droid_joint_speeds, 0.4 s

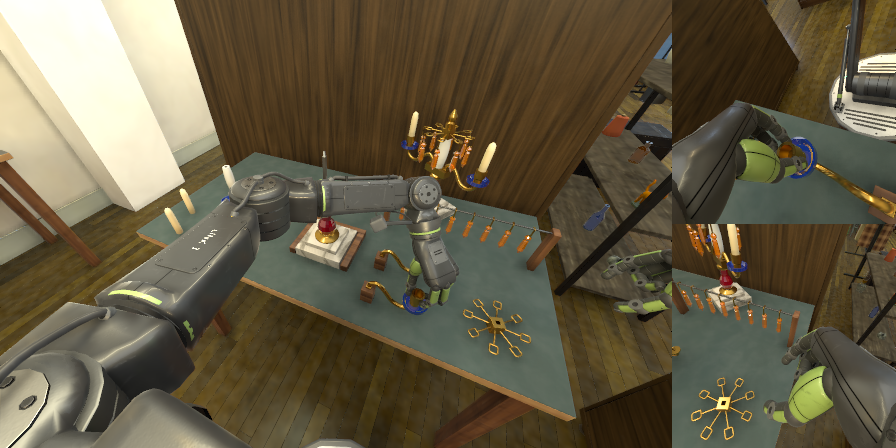R joints 60 72 -52 101 90 -55 34, 519 -303 201, 0 50 -87, 100 0 0, 34, tips 15 13 124, 16 80 126, 6 43 74, -10 40 66, -21 39 59. L joints 82 15 -90 69 118 -80 -79, 457 -7 87, 0 6 -100, 64 76 5, 14, tips 28 -32 127, 21 -66 125, 2 -56 121, -10 -40 66, -22 -39 60. Torso joints 348. Base. Head 24 42. Camera 99 31 574, 68 30 -67, 41 -91 0

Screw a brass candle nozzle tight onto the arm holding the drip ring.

[0.00, 0.00, 0.00, 0.00, 0.00, 0.00, 0.00, 0.65, 0.000, 0.000, 0.000, 0.000, 0.000, 0.000, 0.000, 0.000, 0.000, 0.000, 0.000, 0.000, 0.000, 0.000, 0.000, 0.00, -0.12, 0.01, -0.18, 0.01, -0.23, -0.30, 1.00, 0.000, 0.000, 0.000, 0.000, 0.000, 0.000, 0.000, 0.000, 0.000, 0.000, 0.000, 0.000, 0.000, 0.000, 0.000, 0.000, 0.000, 0.000, 0.000, 0.00, 0.00]
